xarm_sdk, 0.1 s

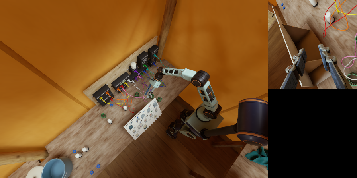R 533 244 278, -8 70 -71, 87 -30 -40, 35. Base. Camera 264 626 1453, 31 -26 -91, -68 -73 -3
arm.set_servo_cartesian([532.5, 243.8, 277.7, -150.6, -35.7, 52.8])
arm.set_gripper_position(215)
base.move(0.0, 0.0, 0.0)

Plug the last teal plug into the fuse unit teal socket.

arm.set_servo_cartesian([511.1, 299.4, 295.7, -146.2, -35.9, 59.7])
base.move(0.2, 0.0, 0.0)
